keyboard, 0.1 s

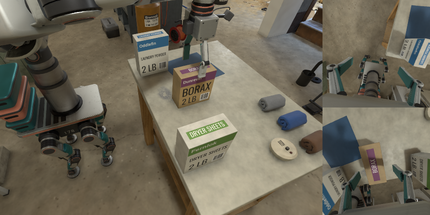R 114 375 549, -1 100 0, 36 0 -93, 109. L -193 257 984, 0 100 0, 37 0 -93, 144. Camera 1380, 0 74 67, 100 1 0

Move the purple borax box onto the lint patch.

R> d1 f11 w1
